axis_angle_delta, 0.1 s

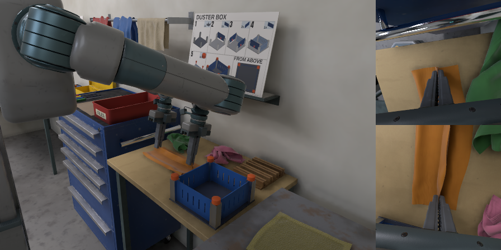R 556 -23 880, -24 -3 -97, 96 12 -24, 3. L 522 192 880, -24 -3 -97, 96 12 -24, 3. Base. Camera -32 -847 1428, 54 77 -36, 82 -57 1

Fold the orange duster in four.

right position: 0.3 0.1 -0.5; rotation: 0.39 -0.89 -0.23 0.1; gripper: 0.6
left position: 0.3 0.1 -0.5; rotation: -0.76 0.64 0.10 0.3; gripper: 0.5
base: 0.0 0.0 0.0
